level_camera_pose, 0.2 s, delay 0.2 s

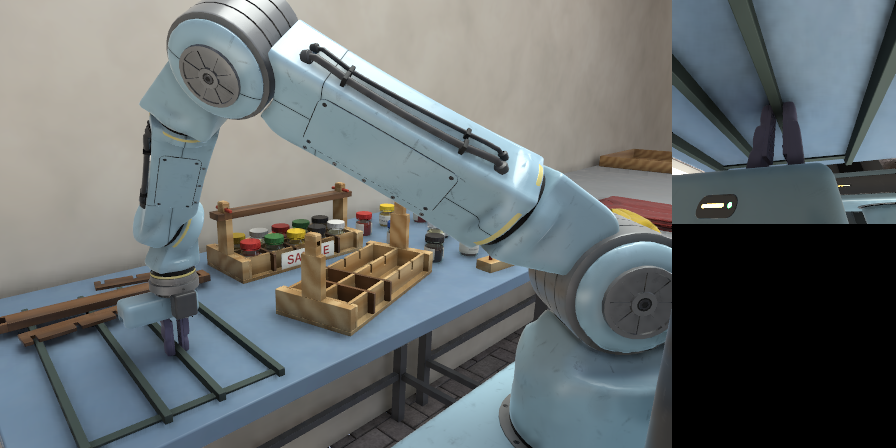R -237 368 664, 0 100 0, 78 0 63, 10. Base. Camera 383, 0 26 97, 100 0 0
R441592416500600500578500563010 B500500500

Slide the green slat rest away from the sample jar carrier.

R447592408500600499577500563000
